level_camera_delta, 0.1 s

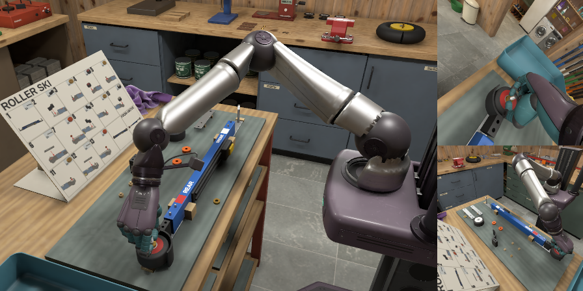R -141 618 541, 0 100 0, -16 0 -99, 5, tips 18 32 107, 19 59 108, 6 45 63, -10 43 56, -22 42 51. Base. Camera 676, 0 55 83, 100 -1 0

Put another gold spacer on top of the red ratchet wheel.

R500500500500500500501t500498500i500501500m500500500r500499500l500500500
